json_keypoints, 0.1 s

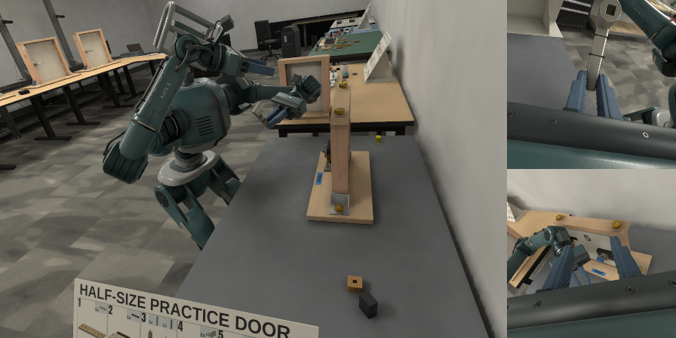R 445 -95 1226, 49 78 -39, 80 -58 -15, 50. L 391 -32 1046, -23 -93 -29, -97 20 14, 15. Base. Camera 917 -767 1378, -57 67 -48, 80 58 -14
{"right": {"points": [385.6, -188.0, 1272.4, 417.0, -74.3, 1231.0, 472.7, -114.7, 1220.9]}, "left": {"points": [419.2, 79.6, 1080.0, 374.1, -28.4, 1048.0, 408.1, -35.5, 1043.3]}, "base": [0.0, 0.0, 0.000]}

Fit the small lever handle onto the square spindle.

{"right": {"points": [373.8, -202.1, 1250.3, 388.8, -80.2, 1227.6, 450.6, -109.9, 1215.7]}, "left": {"points": [419.2, 79.2, 1080.0, 381.5, -30.3, 1047.0, 400.9, -34.3, 1044.3]}}
